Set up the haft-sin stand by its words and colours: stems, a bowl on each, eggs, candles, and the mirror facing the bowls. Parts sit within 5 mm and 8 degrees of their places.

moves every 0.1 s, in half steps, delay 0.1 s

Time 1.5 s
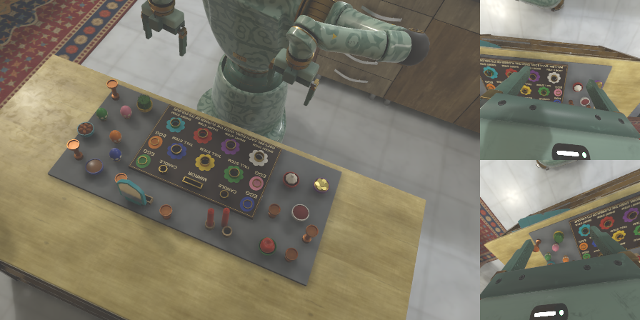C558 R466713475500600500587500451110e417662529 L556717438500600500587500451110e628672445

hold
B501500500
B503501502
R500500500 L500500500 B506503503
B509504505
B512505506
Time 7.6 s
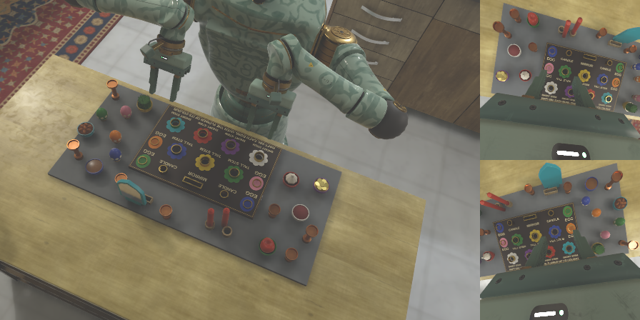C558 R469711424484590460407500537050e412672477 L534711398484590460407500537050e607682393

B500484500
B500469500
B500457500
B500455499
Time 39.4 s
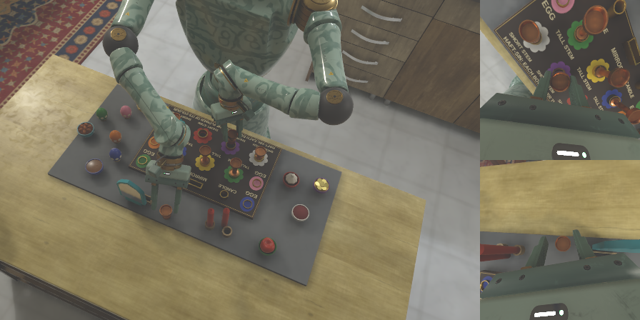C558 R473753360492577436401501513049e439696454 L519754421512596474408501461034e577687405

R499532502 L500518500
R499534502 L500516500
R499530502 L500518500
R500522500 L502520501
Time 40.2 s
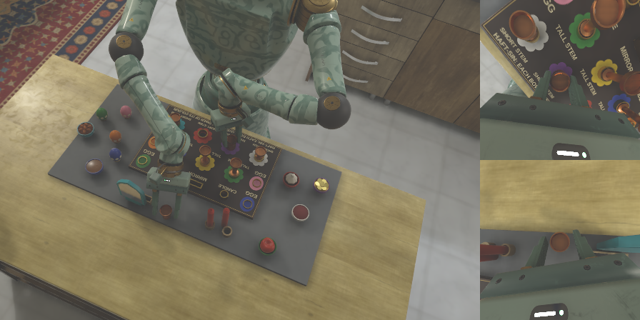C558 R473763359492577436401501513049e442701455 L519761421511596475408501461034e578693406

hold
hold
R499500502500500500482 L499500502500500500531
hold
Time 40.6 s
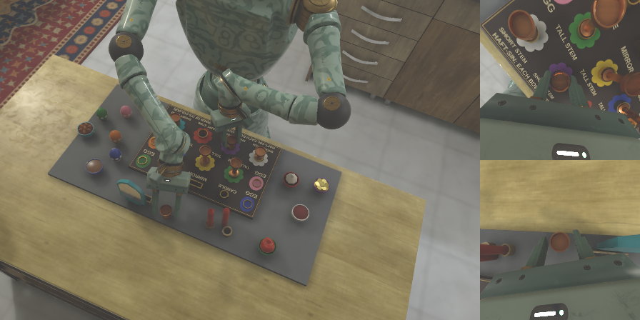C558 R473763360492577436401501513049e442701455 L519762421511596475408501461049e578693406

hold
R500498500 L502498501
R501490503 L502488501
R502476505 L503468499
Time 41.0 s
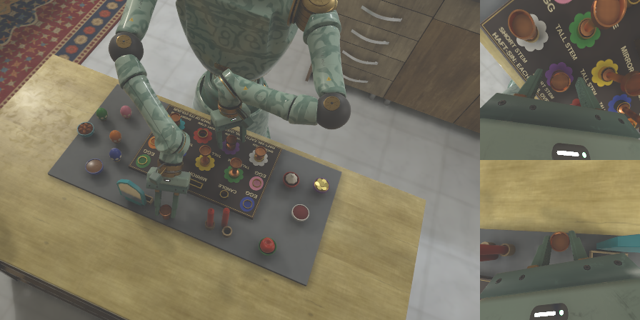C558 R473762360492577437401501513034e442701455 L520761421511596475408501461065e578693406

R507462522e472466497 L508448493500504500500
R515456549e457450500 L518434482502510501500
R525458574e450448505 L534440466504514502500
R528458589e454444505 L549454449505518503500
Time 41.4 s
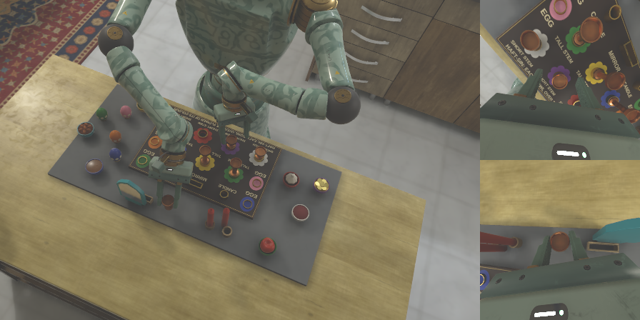C558 R476754368492576436401501513034e434692455 L523749417509597476406500466065e586685407

R531460597e461438505 L562470433508522502500
R530462599e473442504 L569484428508526502500
R530462599e482446504 L572492427508530502500
R531460597e494436503 L569494428509532500500
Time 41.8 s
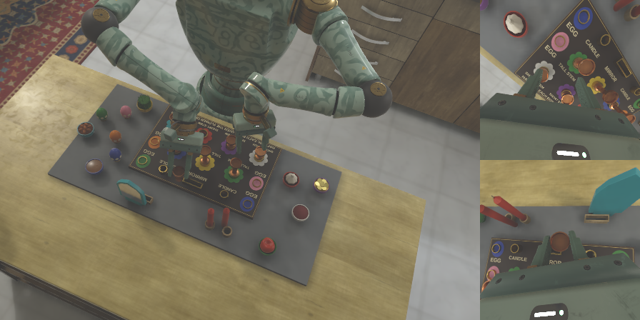C558 R482746388492576436401501513034e427681457 L537745402503598481401500484065e607686414

R531460597e504436502 L567494431509530500500
R531462597e506448501 L567494431509530500500
R531468600e512456499 L567494431510532498500
R531474595e529444497 L567494431510532498500
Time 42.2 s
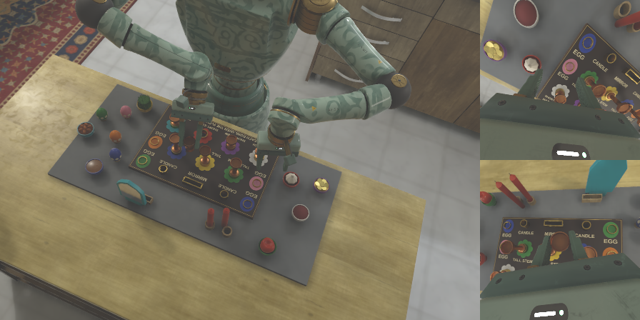C558 R489739408492576436401501513034e428669457 L551744388500599489400500506065e618686421

R529488592e537452494 L568498430510530498500
R527508582e541476490 L570502431510530498500
R520532565e548490486 L566516435508526497500
R515552549e547510484 L558534440506522497500
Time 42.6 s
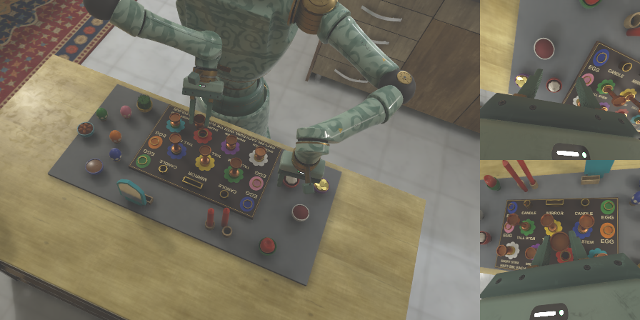C558 R494739424492576436401500512034e434663456 L563744374499600496403500525065e620686422

R510558532e535526484 L543550457504518497500
R504550518e526522489 L524558476503516499500
R501534507e523508494 L509548491501510498500
R501518503e517500498 L502526496
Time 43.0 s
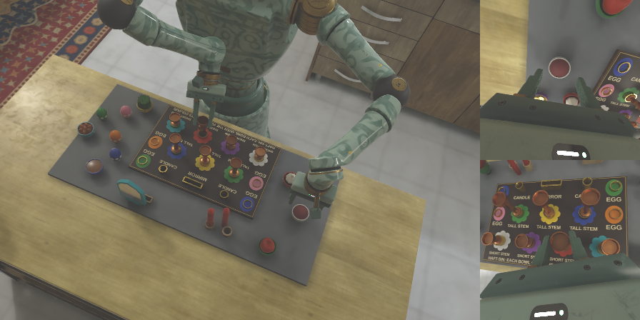C558 R495751429492576436401500513034e443667452 L571756366500600501407500537065e618691421

Re507498499
R501500503 L499502502
hold
hold
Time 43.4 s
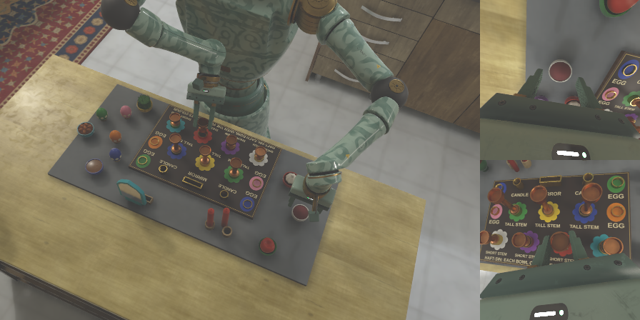C558 R496752429492577436401500513034e444666452 L571757366500600500407500537065e617691421

R500498500
hold
hold
R498500499
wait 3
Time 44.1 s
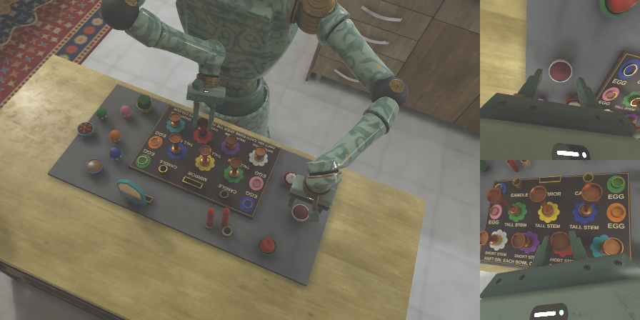C558 R495752429492577436401500513034e444667452 L571757366500600500407500537065e617691421

R501504503e507498499 L498508499
R500512500e513498498 L498520499
R500516500e515498497 L497532501
R500516500502500501500e517500498 L499536502
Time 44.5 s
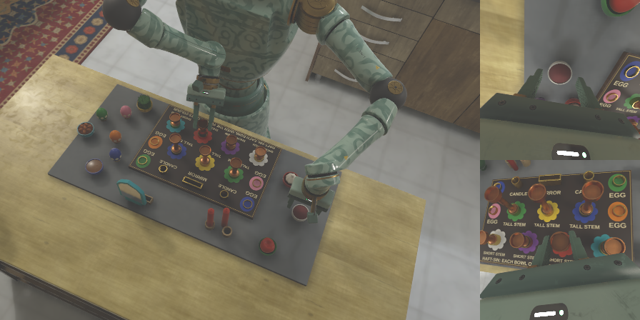C558 R495754429492577436401500513034e445667452 L571760366500600500407500537065e617692421

R502518501e517498498 L500530500
R499520502e523500499 L499524502
R499516502e519500499 L499512502
R499510502e510500498
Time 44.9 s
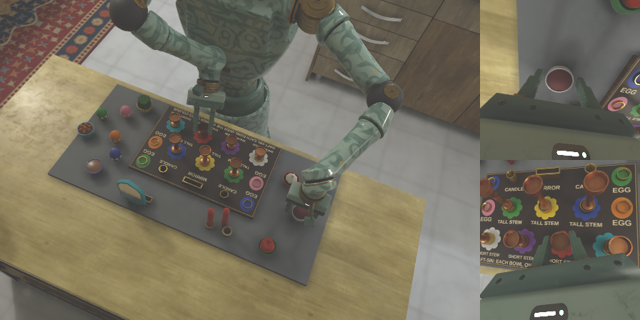C558 R496759429492577437401500512034e450666451 L571766366500600500407500537065e616695421

R499504502e507500499
hold
hold
hold
R500500500499500502530 L500500500501500498482
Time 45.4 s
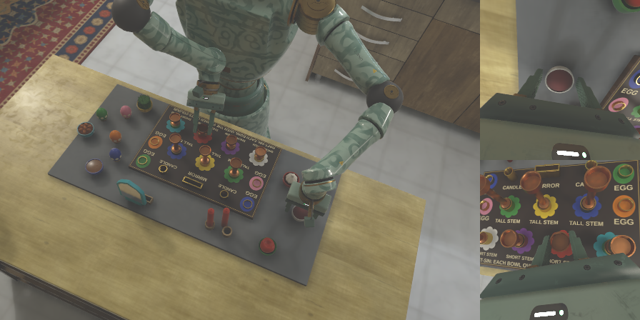C558 R495759429492577437401500512034e450666451 L571766366500600500407500537065e616695421

hold
hold
R499498502
R499490502 L501492503
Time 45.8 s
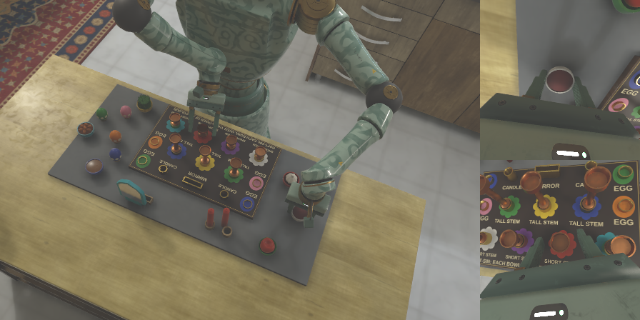C558 R495760428491577436401499513064e451667451 L571766366501600500407501537050e615695420

R499476502 L501482503
R499462502 L497466505
R494452503 L493450510
R478458511504502497500 L486442522
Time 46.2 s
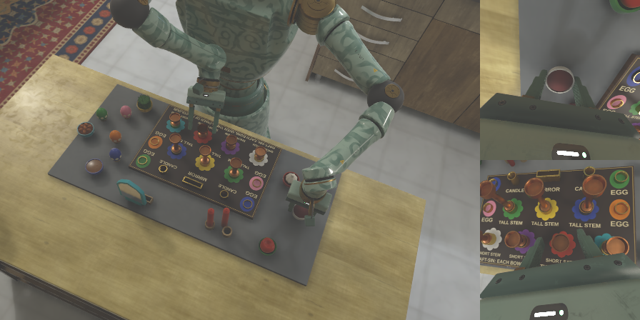C558 R495755429491577436401499512064e450663452 L571763366501600500407501537050e616694421

R454472523510504498500 L476446537
R432486535519508499500e424476524 L466456552
R421494540527510496500e410478534 L460466563
R421498544531512493500 L456476572
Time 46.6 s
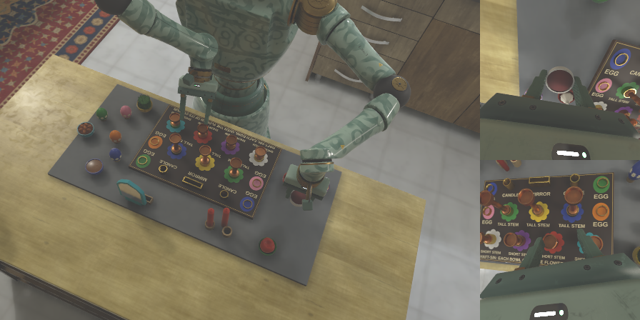C558 R485749434490583444401499516064e433656458 L565752375501600500407501537050e620689423

R422500545532514494500 L451482576499502502500
R425502544535514493500 L452488579
R429500542535512493500 L453488577
R429498542533512493500e423488561 L452488579
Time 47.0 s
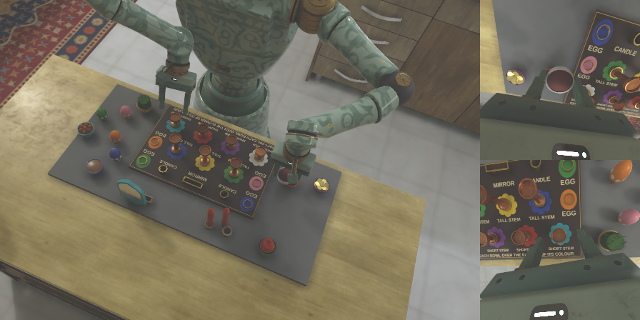C558 R471749442491593463403500524064e418655466 L557749389501600499407501538050e621688423

R429498542531514492500e428492564 L451488576
R429502542530514491500e425518569 L455490573
R431510541527512492500e422542572 L458492568
R443524536524508492500e438554558 L464500556
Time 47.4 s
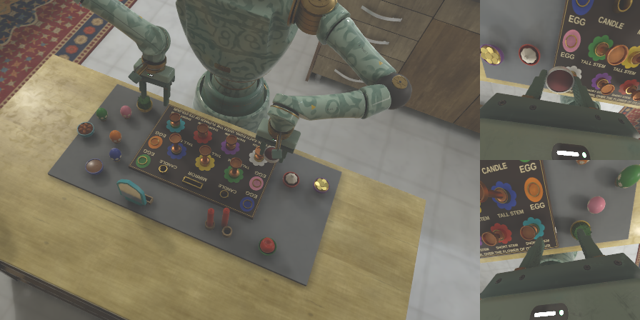C558 R454749452496599489406500534064e398658484 L546747406501600499407501538050e616688420

R463536524518506496500e464554531 L477510535
R482534513510504498500e483544511 L491514518
R495522504 L498512508
R500506500 L499504502
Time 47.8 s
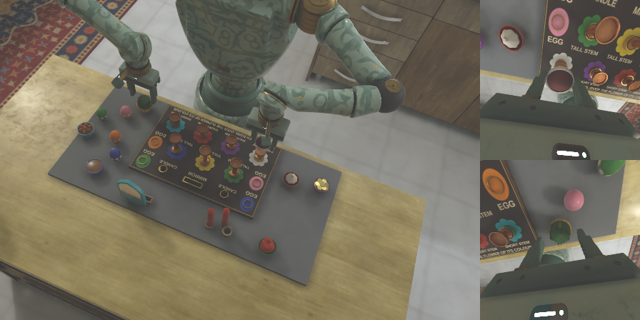C558 R447756457500600500407500538064e392666489 L542749413501600499407501538050e614689418

R502502501500500500500
hold
hold
hold
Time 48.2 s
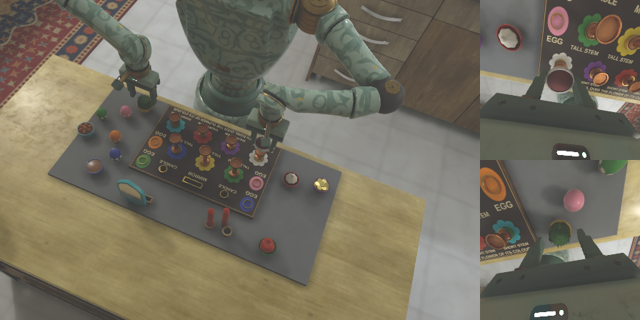C558 R447757456500600500407500538064e393667488 L542749413501600500407501538050e614689418

R499498502
R499500502
R500510500 L500506500
R500522500 L499512502
R500532500e498530495 L499514502
R502536501e497542496 L500514500
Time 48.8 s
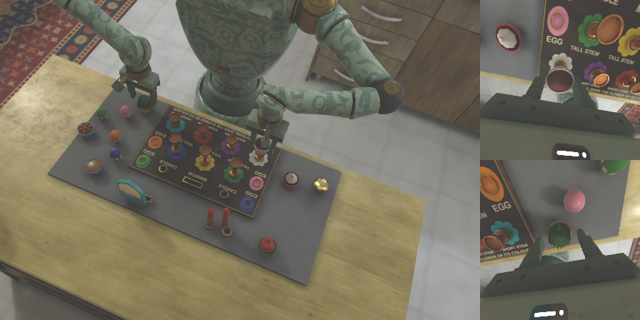C558 R447759456500600500407500538064e393668488 L542751413501600500407501538050e614690418

R502532501e496536498 L500516500
R500524500 L499516502
R500512500
R501504503
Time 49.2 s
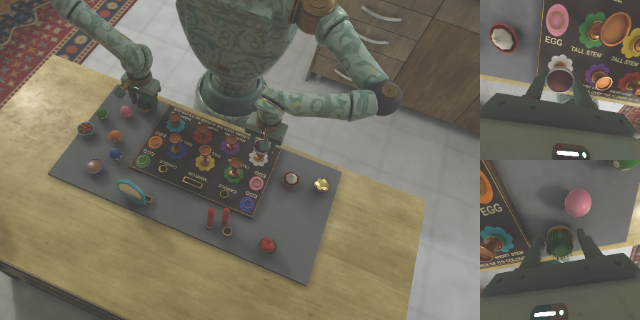C558 R447766456500600500407500538064e392675487 L541754413501600500407501538050e613692418

L502500501
hold
R500500500500500500483 L502500501500500500515
hold
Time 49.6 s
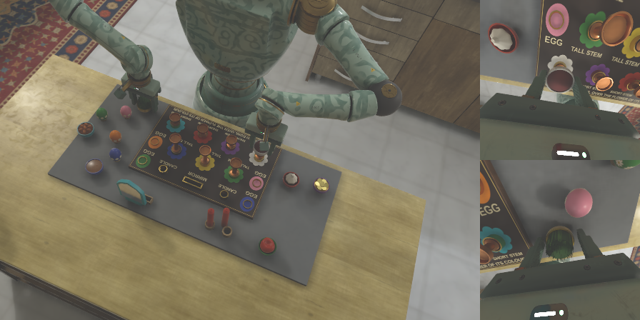C558 R447766456500600500407500538064e392675487 L542754413501600500407501538050e613692418

hold
hold
R500496500 L499496502
R500482500 L500484500
R505466496 L500466500
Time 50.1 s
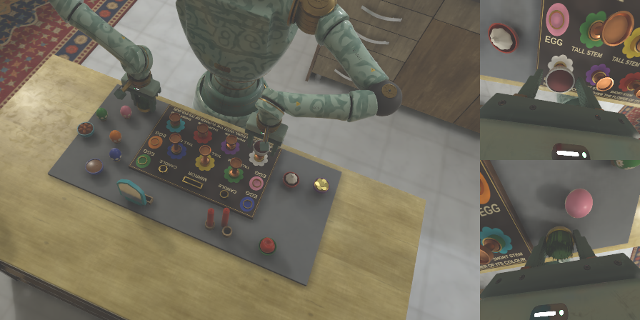C558 R447766456500600500407500538050e392675487 L542754413501600500407501538065e613692418

R521450482 L504444500
R539440464 L510434498
R555446445 L523442490
R568454434 L540456480
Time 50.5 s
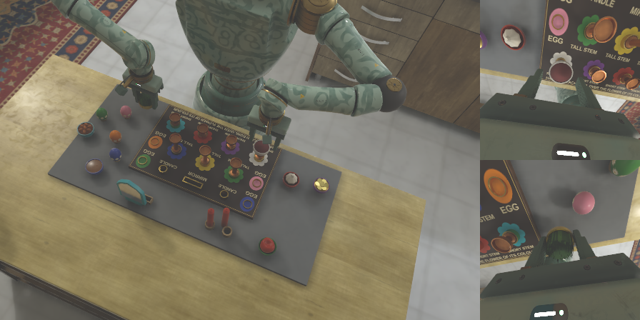C558 R452755451500600500407500538050e397669481 L543743412500600499407501538065e616685419

R575462431 L558478471
R577462430e573482434 L572494465
R575464431 L579510465
R575462429 L580518463
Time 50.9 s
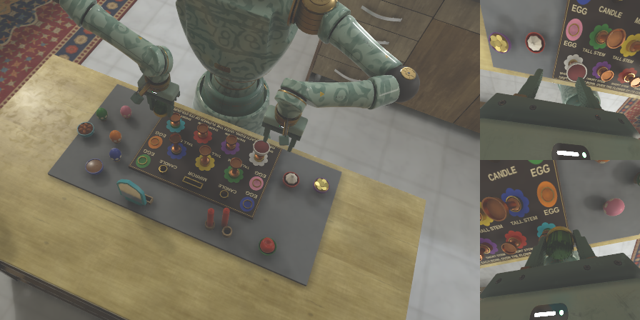C558 R468747436500600501407500538050e411666467 L555739406500600500407500538065e627684428

R573464430 L580522463
R574464428 L579522460
R573464430 L578522462
R572464431 L578524462
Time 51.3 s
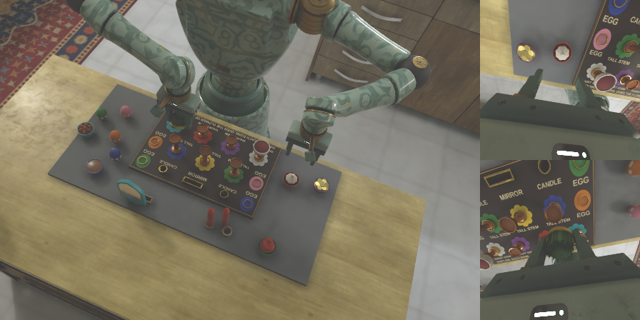C558 R483740421500600501407500538050e427664458 L572744398500600500407500538065e634683437

R571474433 L577532466
R563492440 L568538470
R542514459 L545544478
R520526479 L524544488
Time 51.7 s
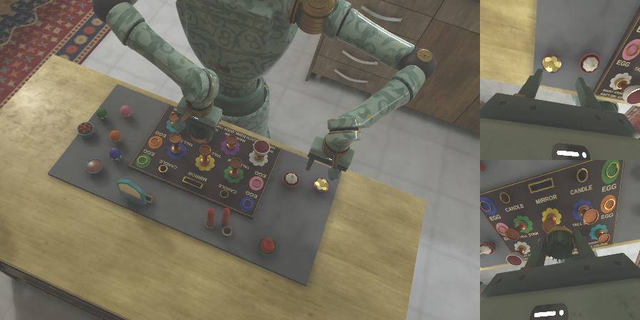C558 R497736408500600501407500538050e444666452 L587751391500600500407500538065e637683441

R504524493 L509532496
R499512497 L502514501
R499504502 L499504502500498500500
R499500502
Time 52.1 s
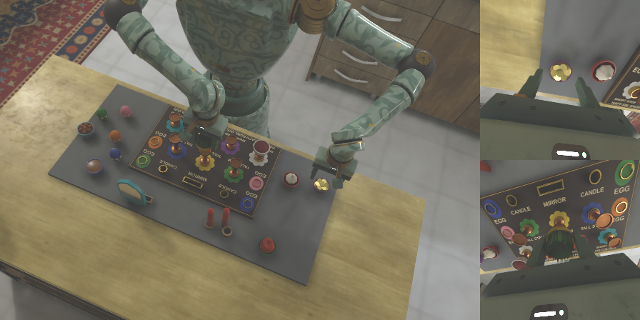C558 R499740406500600501407500538050e445668452 L589757389500600500407500538065e637684441

hold
hold
R501506503 L499508502
R503512504 L499522502501500498500
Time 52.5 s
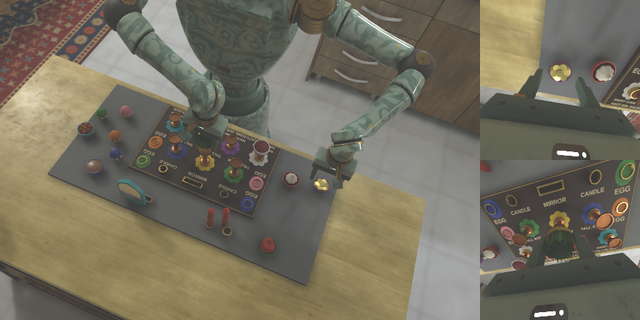C558 R499740406500600500407500538050e445668452 L589757389500600500407500537065e637684441

R503516504 L499534502
R501516503 L499536502
R501516503 L500532500
R502516501 L500526500
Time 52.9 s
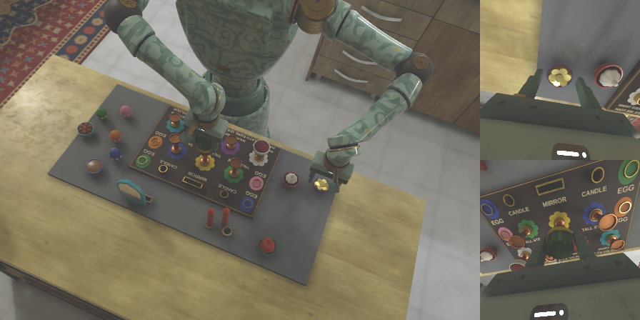C558 R499744407500600500407500538050e445671451 L589764389501600501407501537065e635687439

R500510500
hold
L499498502
hold
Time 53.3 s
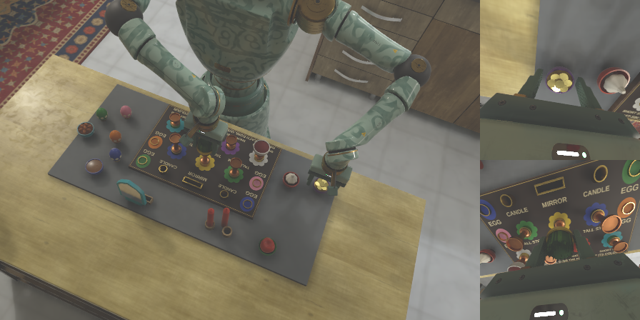C558 R499746407500600500407500538050e445672451 L589767389501600501407501537065e635687439

R499500502500500500515 L500500500500500500483
hold
hold
hold
